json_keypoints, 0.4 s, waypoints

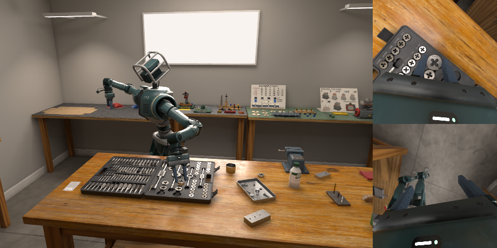R 301 -368 241, 0 1 -100, 0 -100 -1, 110. L 226 824 105, 9 51 -86, 99 -16 0, 36. Base. Camera 752 1894 756, -44 -85 -29, -89 46 -1
{"right": {"points": [300.9, -368.7, 360.7, 300.8, -302.9, 241.2, 300.8, -432.9, 240.3]}, "left": {"points": [215.5, 763.0, 207.6, 253.8, 819.4, 104.9, 198.1, 828.6, 104.7]}, "base": [0.0, 0.0, 0.000]}

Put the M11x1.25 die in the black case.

{"right": {"points": [300.9, -368.7, 360.6, 300.9, -302.8, 241.1, 300.9, -432.8, 240.2]}, "left": {"points": [227.7, 762.0, 178.1, 271.7, 812.3, 75.7, 227.7, 828.0, 75.2]}}
